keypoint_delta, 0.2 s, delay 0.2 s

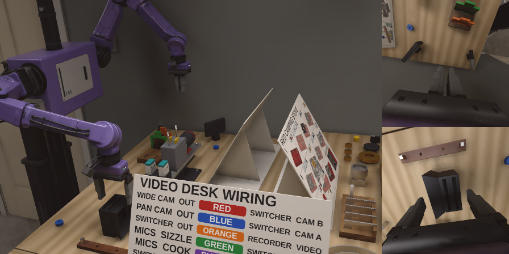R -282 635 1043, -1 100 0, -93 0 37, 94. L -83 502 1730, 0 100 0, -92 0 39, 13. Base. Camera 755, -3 37 93, 100 8 0

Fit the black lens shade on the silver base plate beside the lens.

R500521500500500501500501501 L500500500 B500500500
